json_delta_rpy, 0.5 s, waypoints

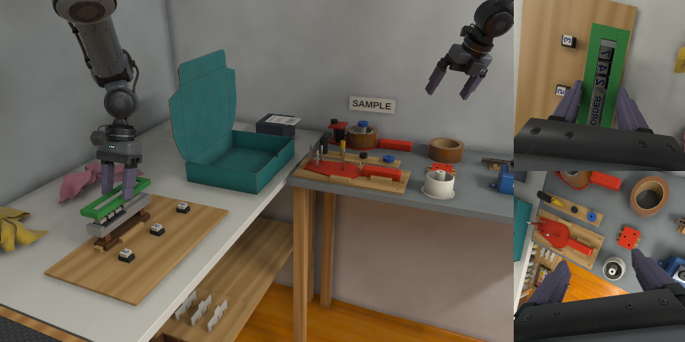R 593 -131 269, 26 31 -91, 36 -91 -21, 94. L 177 638 121, -32 6 -95, 21 98 -1, 51. Base. Camera -627 100 593, 88 22 -43, 22 -97 -4

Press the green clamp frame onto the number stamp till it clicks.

{"right": {"position": {"x": 0.1, "y": 0.2, "z": 0.1}}, "left": {"position": {"x": 0.3, "y": 0.9, "z": -9.0}, "rotation": {"roll": 0.3, "pitch": 0.1, "yaw": -0.1}, "grip": 0.44}, "base": {"forward": -0.1, "left": 0.2, "turn_left": 0.0}}
